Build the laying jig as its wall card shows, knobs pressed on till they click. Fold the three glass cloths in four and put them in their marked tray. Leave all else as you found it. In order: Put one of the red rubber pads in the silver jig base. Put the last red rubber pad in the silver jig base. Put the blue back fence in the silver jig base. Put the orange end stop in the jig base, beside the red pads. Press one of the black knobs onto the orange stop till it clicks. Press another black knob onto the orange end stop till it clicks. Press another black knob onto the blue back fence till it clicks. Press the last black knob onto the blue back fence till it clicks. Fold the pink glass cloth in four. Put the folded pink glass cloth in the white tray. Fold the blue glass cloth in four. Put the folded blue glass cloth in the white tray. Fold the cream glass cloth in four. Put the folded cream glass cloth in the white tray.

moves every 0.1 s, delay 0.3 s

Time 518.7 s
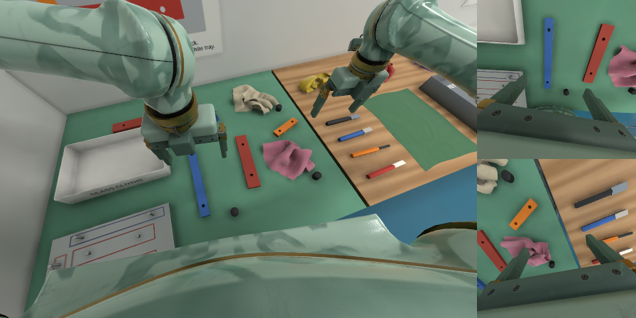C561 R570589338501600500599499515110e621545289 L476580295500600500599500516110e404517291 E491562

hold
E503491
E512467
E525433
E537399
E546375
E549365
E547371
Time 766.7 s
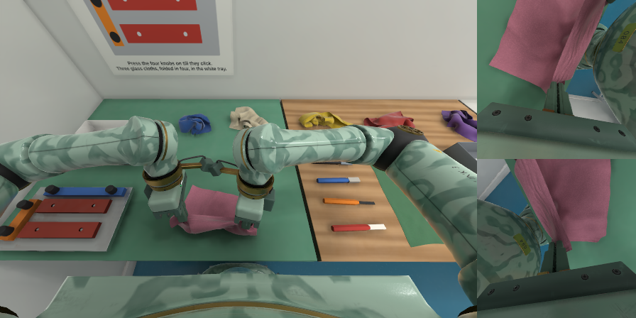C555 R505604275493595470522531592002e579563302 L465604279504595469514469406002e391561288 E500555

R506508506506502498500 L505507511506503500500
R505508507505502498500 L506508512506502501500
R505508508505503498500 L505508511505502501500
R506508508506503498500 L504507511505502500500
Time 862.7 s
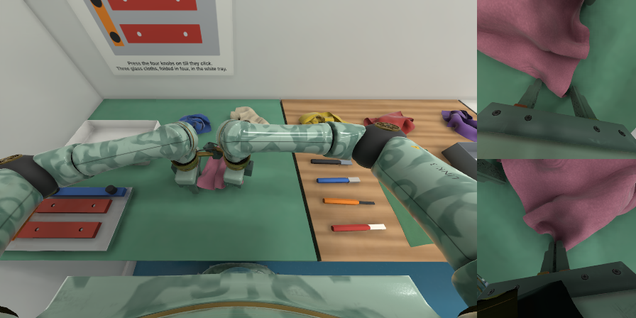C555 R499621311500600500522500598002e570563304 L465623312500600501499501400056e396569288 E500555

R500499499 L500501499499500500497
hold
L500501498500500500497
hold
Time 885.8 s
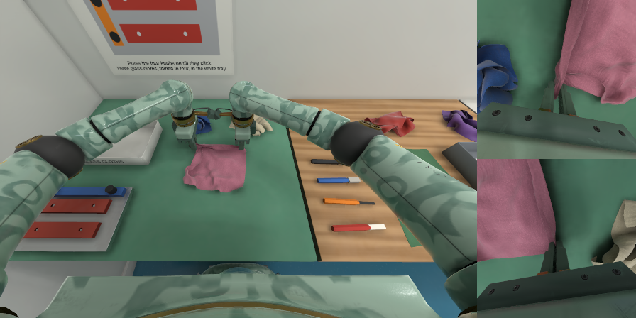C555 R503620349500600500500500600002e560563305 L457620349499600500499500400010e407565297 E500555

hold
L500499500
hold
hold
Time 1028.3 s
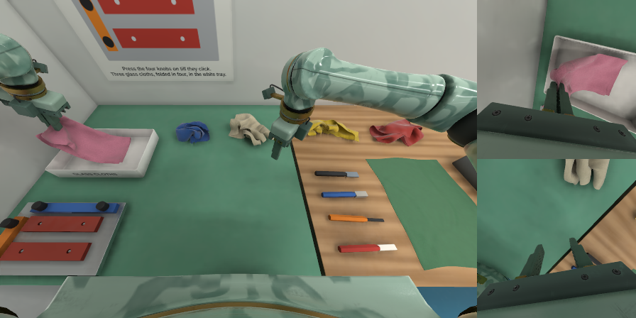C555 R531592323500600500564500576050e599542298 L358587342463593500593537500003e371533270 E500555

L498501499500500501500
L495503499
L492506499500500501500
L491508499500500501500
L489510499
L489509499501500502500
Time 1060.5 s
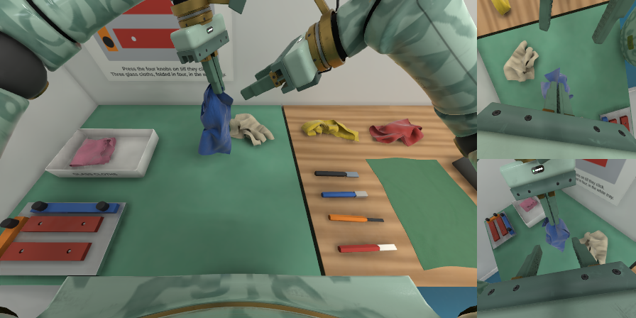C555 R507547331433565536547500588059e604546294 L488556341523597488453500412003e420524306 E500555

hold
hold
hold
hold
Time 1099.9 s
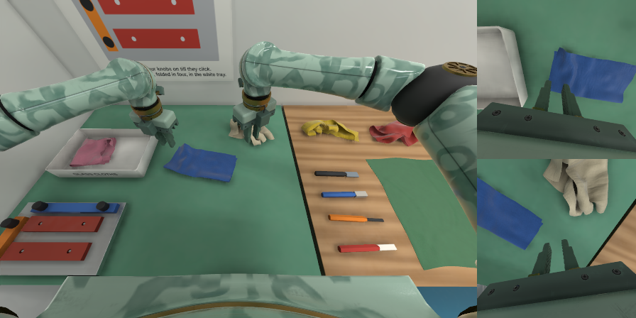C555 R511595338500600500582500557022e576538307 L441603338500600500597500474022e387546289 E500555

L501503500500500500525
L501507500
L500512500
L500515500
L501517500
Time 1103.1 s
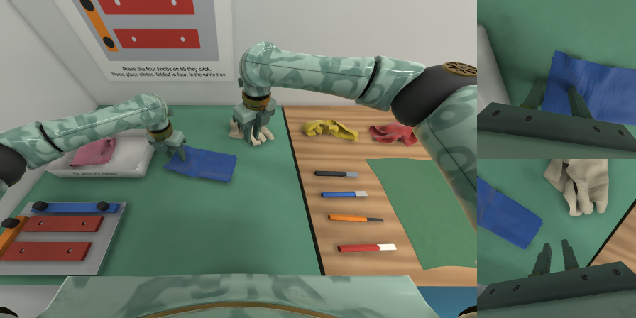C555 R511595338500600500582500557022e576538308 L441623339502600499596498474047e389557288 E500555

hold
hold
L500503500500499501500
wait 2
L500503499500500500500
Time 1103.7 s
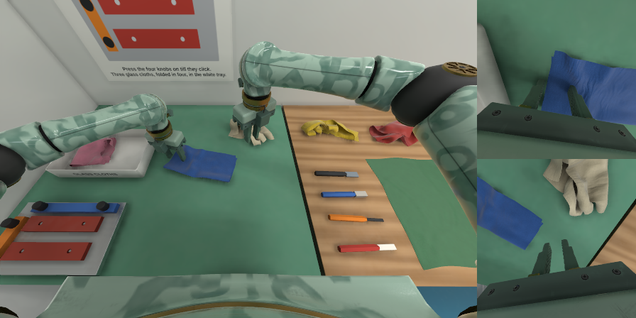C555 R511595338500600500582500557022e576538307 L441623339502600500596498474047e389557288 E500555

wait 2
L501503499500500500497
L502503499
L503502499500500501497
L505502498
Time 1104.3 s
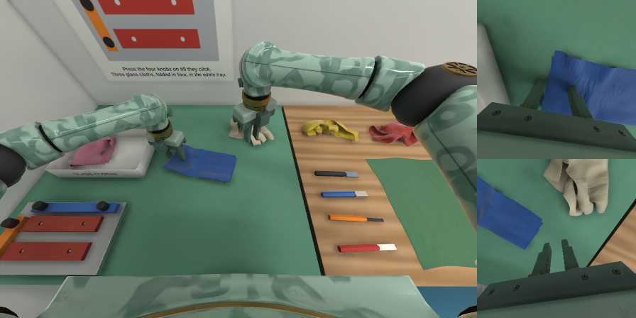C555 R511595338500600500582500557022e576538308 L441623339502600500597498474047e389557288 E500555

L504502498500500500497
hold
L501503499500500500497
hold
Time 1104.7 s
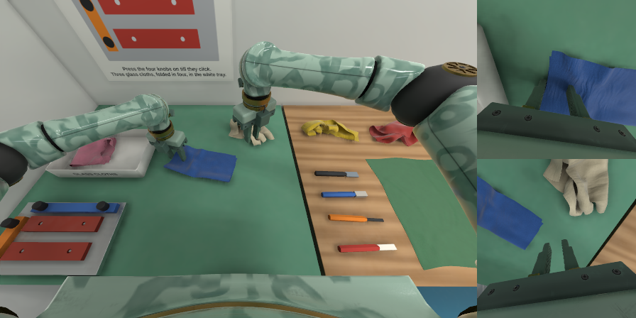C555 R511595338500600500582500557022e576538307 L443623338502600500597498474038e390557289 E500555

L500502499500500501497
hold
hold
L501503499500500500497
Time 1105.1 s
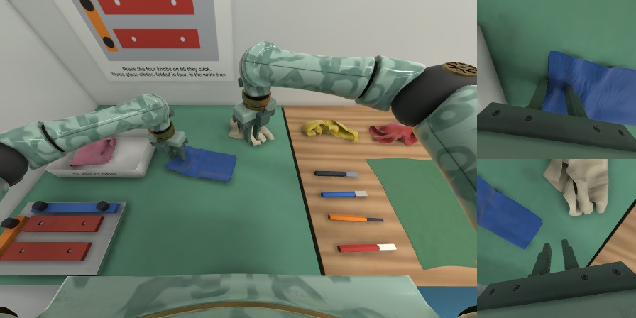C555 R511595338500600500582500557022e576538308 L443623338502600500597498474032e390557289 E500555

L502503499
L503503498500500500497
L504502498
L504502498500500501497
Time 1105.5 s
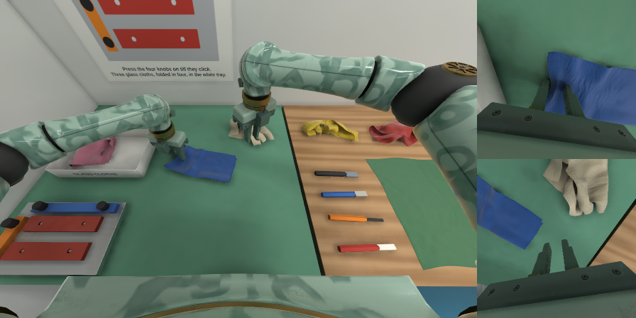C555 R511595338500600500582500557022e576538308 L443623338502600500597498474029e390557289 E500555

hold
L502503499500500500497
hold
hold
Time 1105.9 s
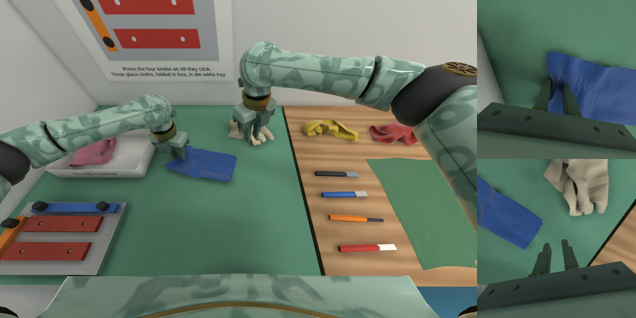C555 R511595338500600500582500557022e576538307 L444623338501600500597499474023e391557289 E500555

hold
L501502499499500500497
hold
L502503499500501500497
L503502498
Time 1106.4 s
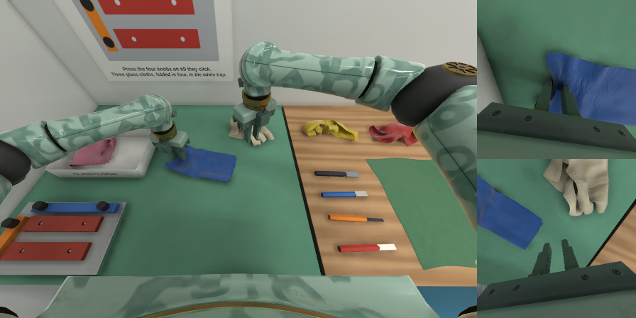C555 R511595338500600500582500557022e576538308 L445623338502600500597498474019e391557290 E500555

L503502498500500501497
L504503498
L503503498500500500497
hold
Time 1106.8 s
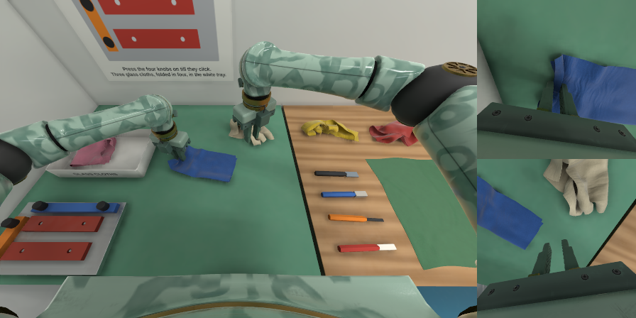C555 R511595338500600500582500557022e576538308 L445623338502600500596498474013e391557290 E500555

L502502499
hold
hold
hold
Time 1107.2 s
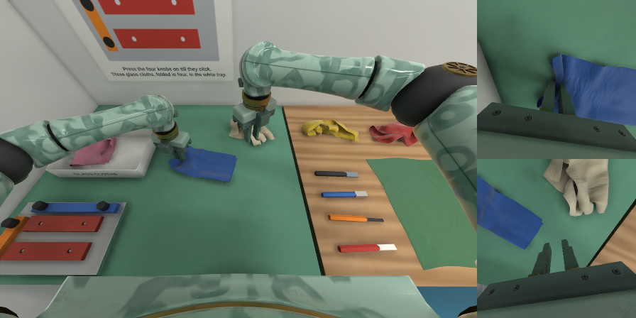C555 R511595338500600500582500557022e576538307 L446623338501600500597499474008e392557290 E500555

L501498499500500500500
L502497498
L503494498500500500497
L503490498
L503488499500501501500
L503489499
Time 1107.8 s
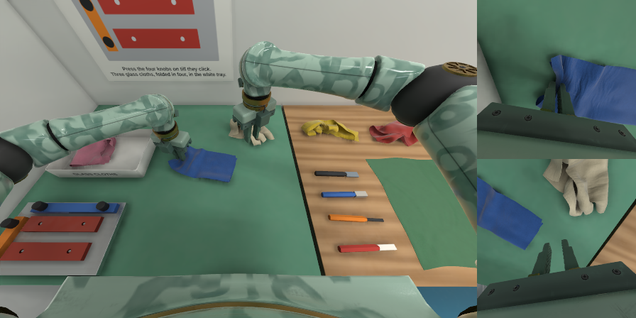C555 R511595338500600500582500557022e576538307 L446622337501600500597499474007e392557290 E500555

R501500500 L504489498500500500500
L504489498500500500507
L504489498500500500500
L504490499
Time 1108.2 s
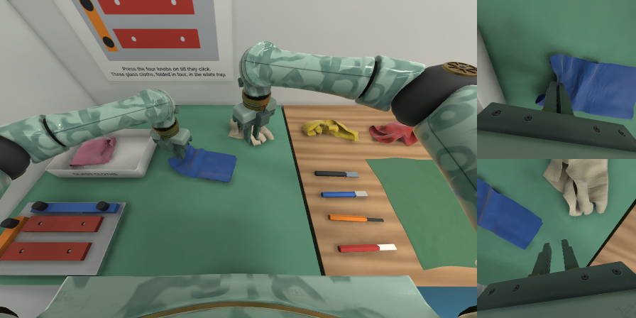C555 R511595338500600500582500557022e576538307 L447618337500600500596500473004e392555291 E500555

L503491499
L502494499
L501496499
hold
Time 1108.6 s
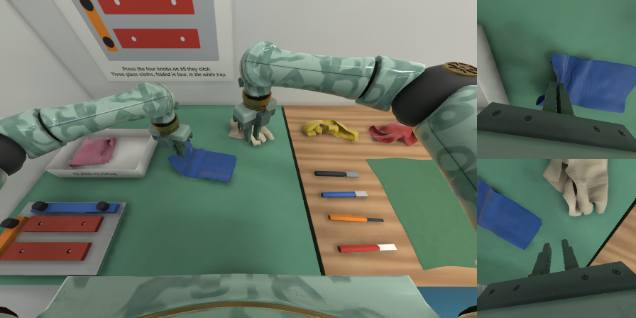C555 R511595339500600500582500557022e576538307 L449614336500600500596500473004e392552292 E500555

hold
hold
L502496499
L504491499
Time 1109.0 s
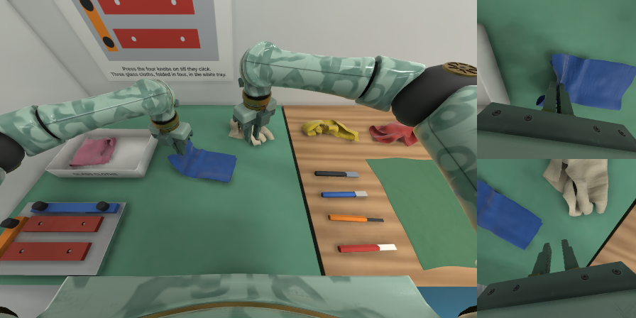C555 R511595338500600500582500557022e576538307 L450612336500600500596500473004e392552292 E500555

L507486498
L508483497
L509481497
L508481498
L508480498
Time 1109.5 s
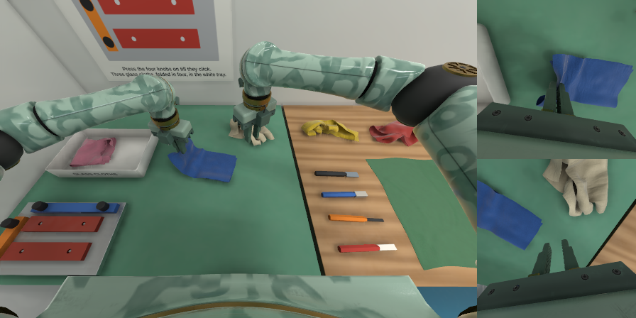C555 R511595338500600500582500557022e576538307 L451609336500600500596500474004e393550293 E500555

L508480497
L509480497
L509481498
L508481498
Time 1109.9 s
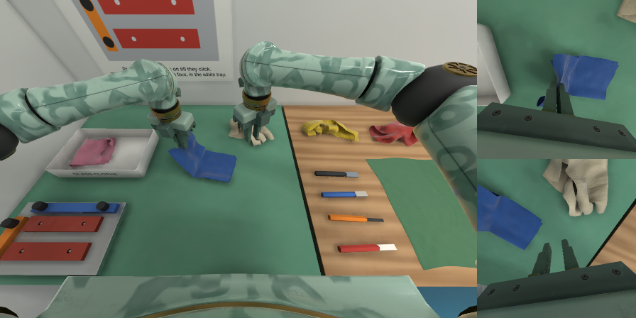C555 R511595338500600500582500557022e576538307 L455601335500600500596500474004e394545295 E500555

L507480497
L507480497
L507480497
L507480498
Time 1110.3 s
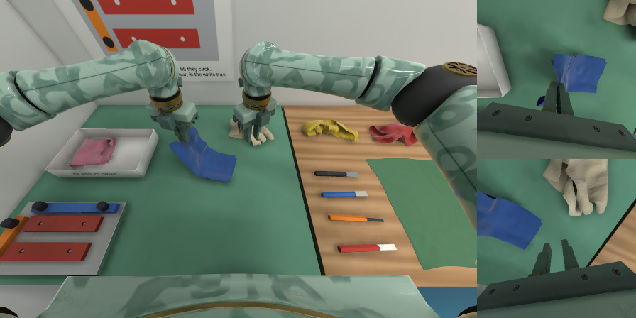C555 R511595338500600500582500557022e576538307 L458593334500600500596500474004e396540297 E500555

L506480498
L504480498
L503479498500499500500
L503479499
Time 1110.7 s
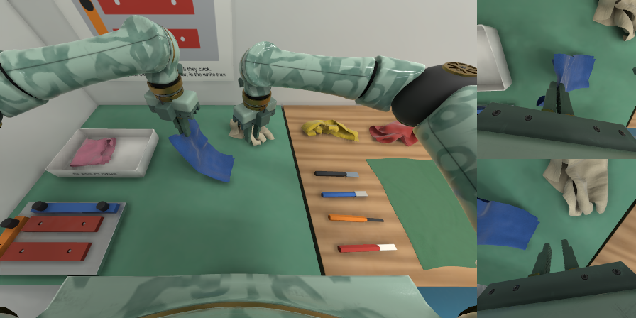C555 R511595338500600500582500557022e576538307 L461584333500600500596500474004e398534298 E500555

L502479499500499500500
L500479500499498500500
L498480500
L496481500500498500500e500490498
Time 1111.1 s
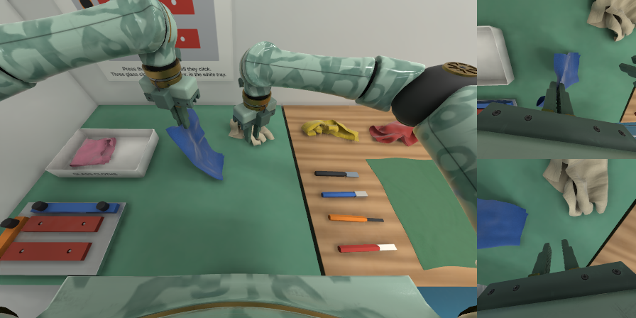C555 R511595339500600500582500557022e576538307 L463576333501600500597499474004e399528298 E500555

L493483501e498491497
L490485502500497500500e496493496
L487486502500496501500
L485487502500496501500
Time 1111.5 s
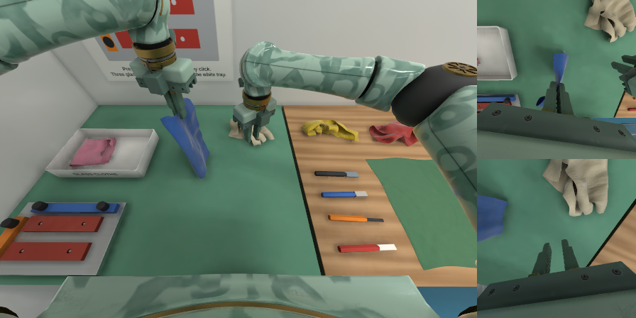C555 R511595339500600500582500557022e576538307 L462568333501600500597499477004e400522297 E500555

L483488503500497500500
L483489503500497500500
L482491503500496500500
L482492503500496500500
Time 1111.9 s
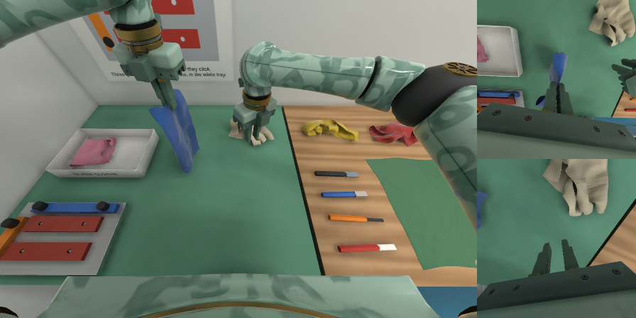C555 R511595339500600500582500557022e576538307 L457562334500600500598500482004e397519295 E500555

L481493503500497501500
L480495503500497501500
L480497503500497501500
L480499502500497501500
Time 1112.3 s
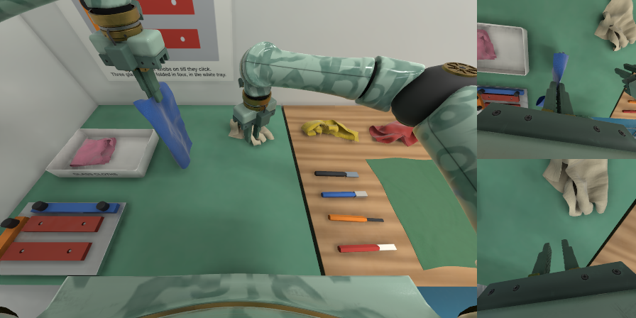C555 R511595339500600500582500557022e576538307 L450558336501600500599499487004e393517292 E500555

L479499502500497501500
L479499502500497501500
L480500502500498501500
L479500502501498501500
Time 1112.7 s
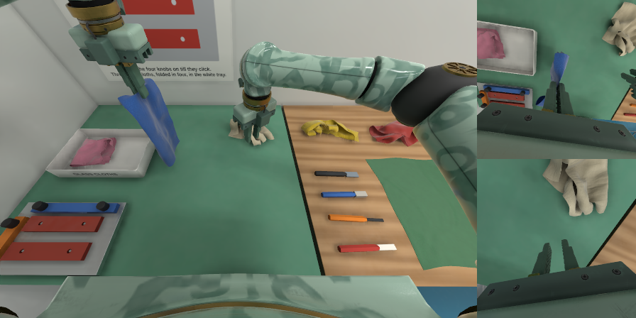C555 R511595339500600500582500557022e576538307 L441557337499600499600501491004e390517289 E500555

L479500502501497501500
L479500502500497501500
L480500503500497501500
L480500502500497501500
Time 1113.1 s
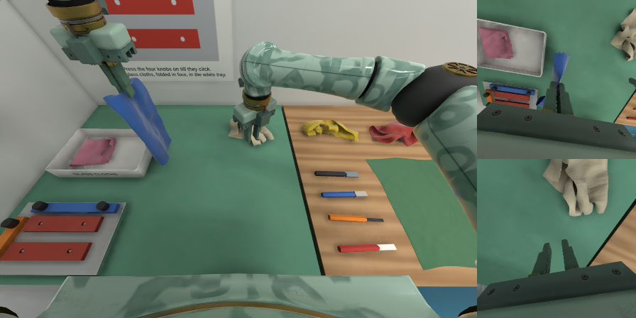C555 R511595339500600500582500557022e576538307 L432557339498600500600502494004e386518286 E500555

L479501501500498501500
L479503501500499502500
L479504501
L480505500500500502500e493508494
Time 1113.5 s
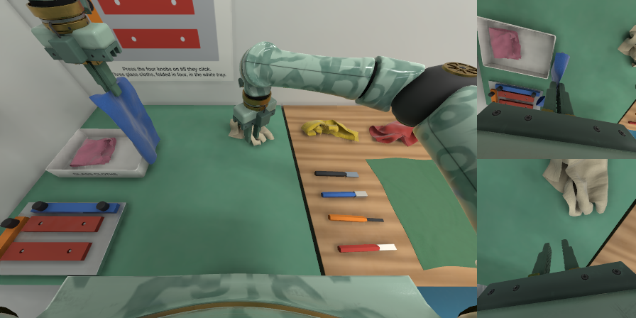C555 R511595339500600500582500557022e576538307 L423557340497600500600503499004e383519283 E500555

L481505499500500502500e493509494
L484504499500500502500
L489503500
L494502499
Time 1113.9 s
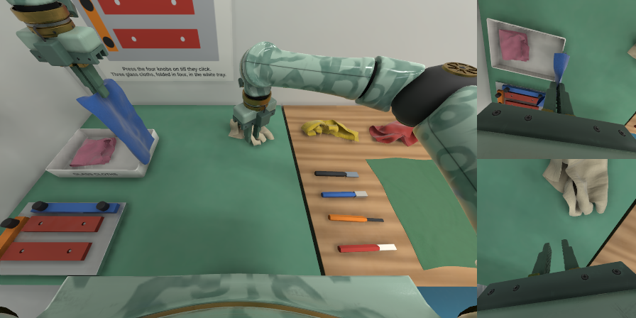C555 R511595338500600500582500557022e576538307 L415559340495600499600505500004e380521280 E500555

L498500499
hold
hold
hold
